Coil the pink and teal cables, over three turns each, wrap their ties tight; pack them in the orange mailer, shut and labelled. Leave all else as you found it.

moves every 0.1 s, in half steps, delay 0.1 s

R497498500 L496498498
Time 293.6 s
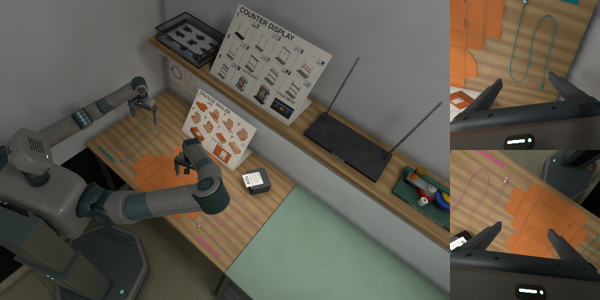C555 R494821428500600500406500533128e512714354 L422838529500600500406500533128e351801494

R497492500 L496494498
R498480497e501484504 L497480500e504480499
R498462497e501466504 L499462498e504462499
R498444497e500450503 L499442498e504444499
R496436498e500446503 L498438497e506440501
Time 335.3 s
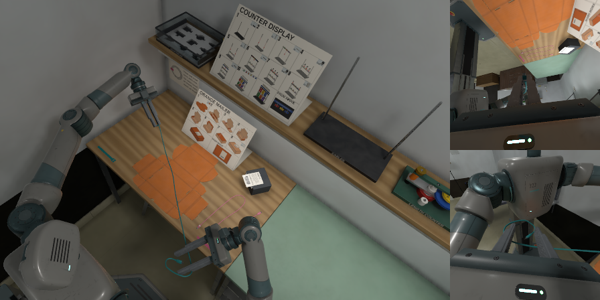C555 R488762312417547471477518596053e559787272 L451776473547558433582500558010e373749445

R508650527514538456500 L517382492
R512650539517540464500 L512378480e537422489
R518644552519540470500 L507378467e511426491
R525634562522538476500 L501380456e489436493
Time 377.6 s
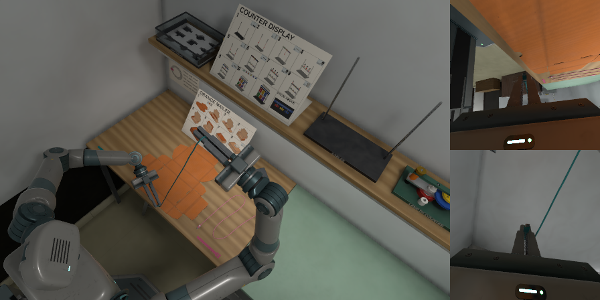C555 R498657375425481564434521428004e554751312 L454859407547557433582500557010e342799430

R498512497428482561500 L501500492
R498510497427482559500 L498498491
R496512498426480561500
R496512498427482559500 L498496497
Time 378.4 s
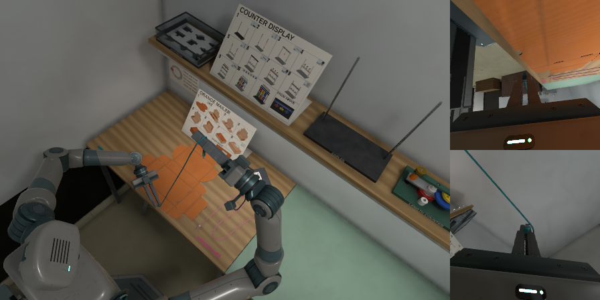C555 R497662376425480563474421444004e559753302 L454858406547557433582500558010e342798430

R498508497433478567500e513510465 L507492499
R498508497435476566510e511512466 L508490497
R496510498435476566505e509512470 L504482492
R496510498435474566509e510510467 L499476486
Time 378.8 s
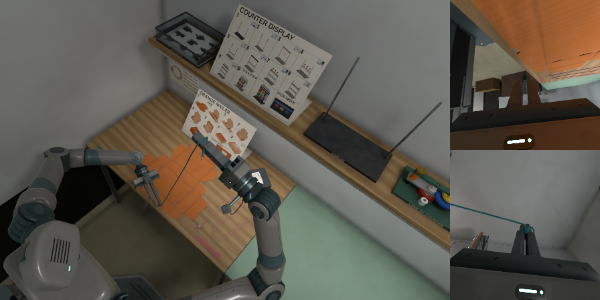C555 R497664376426475563515403479013e561754295 L455857406547557433582500557010e343798430

R496512498434472564500 L496470478
R496512498432472563523 L493468475
R496512498433472560500 L492466473
R496512498433472557515 L492464473
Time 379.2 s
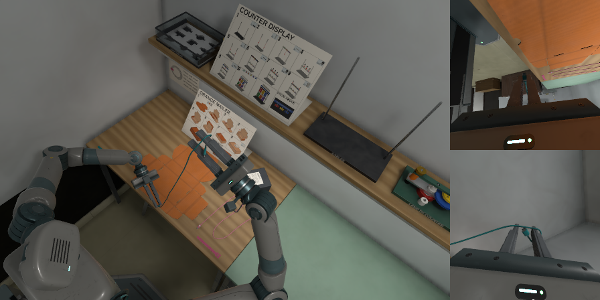C555 R497666376427470562552417521036e563755289 L455852403547558433582500558010e342796431

R497512500431472558500 L493466475
R495512496431470558500 L498472481e498486507
R477514470444472546500 L516482511
R452516436465474530500 L536490546
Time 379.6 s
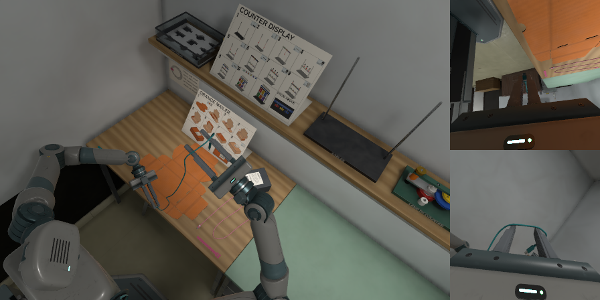C555 R496668376427469562568455558051e564752282 L454847399547558434582500558010e339794431

R436522408485478514500 L547492577
R435528394498480507503 L550488593
R439540386504478505500e496574475 L540478603e568488518
R444552379508476504500e489604489 L528466610e564476521
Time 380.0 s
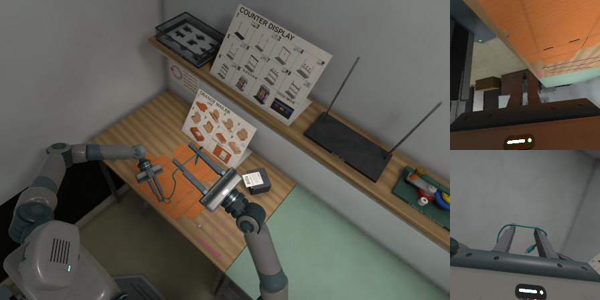C555 R487672364424468556564475573053e566755274 L461846410547557433582500557010e348794433

R453568377509472505500e475632504 L514452616
R463578377511468504500e464654513 L504442616
R476590382511464504500e445672530 L493432615
R486596387511462501500e426682548 L485424608
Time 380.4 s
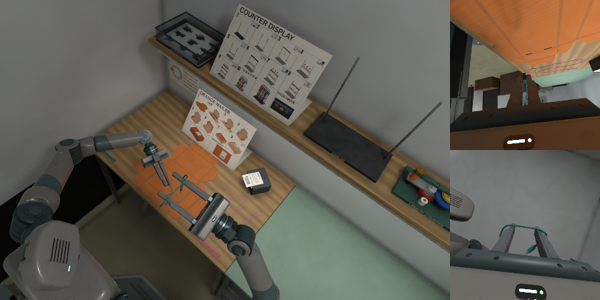C555 R479682344417463543553474580053e563774271 L465839430547558433582500557010e357789437

R496606397510460500500e411676549 L476416602
R506612407509458498500e398664554 L468410596
R514622418506454495500e400642545 L462402588
R523630426505452491500e409616530 L457398579
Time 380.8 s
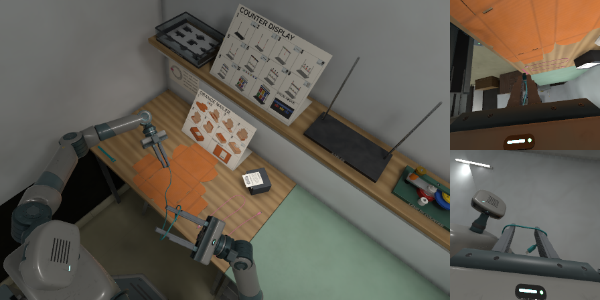C555 R477700326411461522535470589053e550803277 L462825449547558433582500557010e363781440

R530634438503450485500 L454394568
R536632449501450479500 L454394558
R540634461499452470500 L456390547
R541634471496454462500e496502505 L458390540
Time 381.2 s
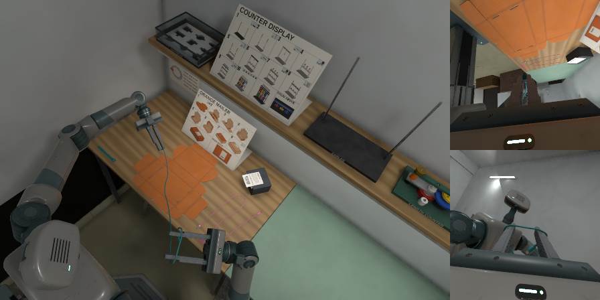C555 R482723315406467496507468595053e537820280 L454807462547558433582500558010e365771443

R531602481497466467500e503494508 L470414526
R516556488 L483452511
hold
R499502496
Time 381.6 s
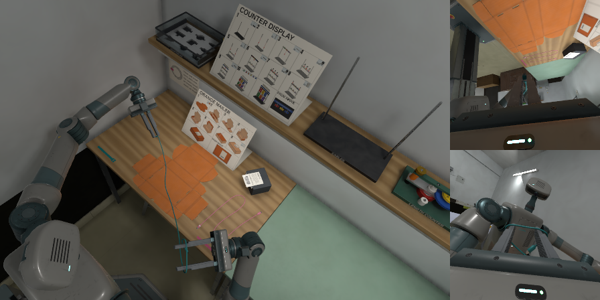C555 R487741312405483476481471594053e536820280 L449793468547558433582500557010e366762445

hold
hold
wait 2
L499498498
L498498501
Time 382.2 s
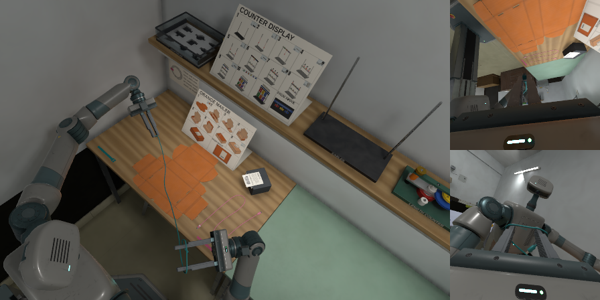C555 R487741312404485475480471594053e537820280 L449792468547558433582500557010e366762445

L497498502
L496500505
L496500505
L496500505
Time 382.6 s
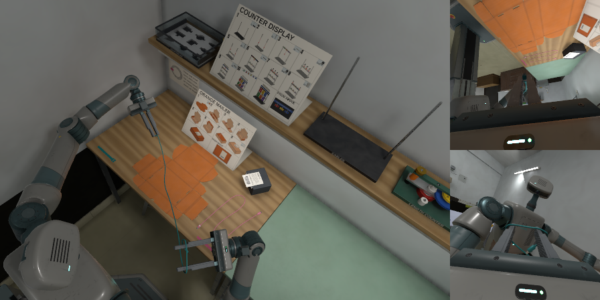C555 R487741312404485475480471594053e537820280 L448793469547558433582500557010e367762445

L498500504
L497500502
L497500502
L495500504
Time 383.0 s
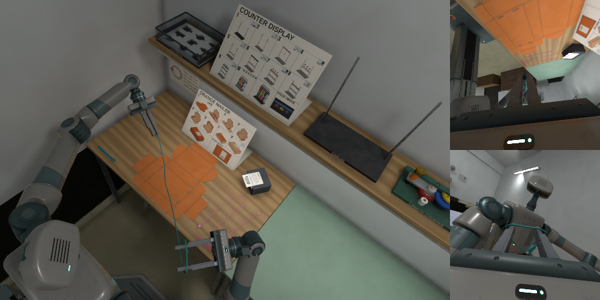C555 R487741312404485475480471594053e537820280 L448793470547558433582500557010e368762445

L496500505
L496500505
L496500505
L496500505
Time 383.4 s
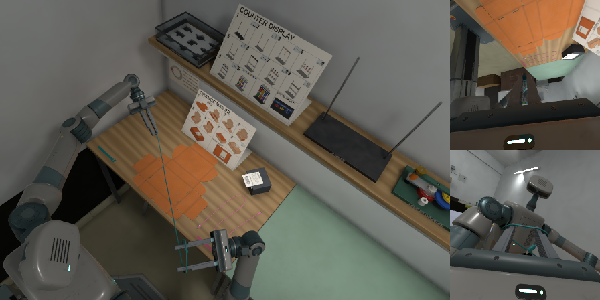C555 R487741312404485475480471594053e537820280 L448793471547558433582500557010e370761445

L499498496
hold
R499498496 L499496493
hold
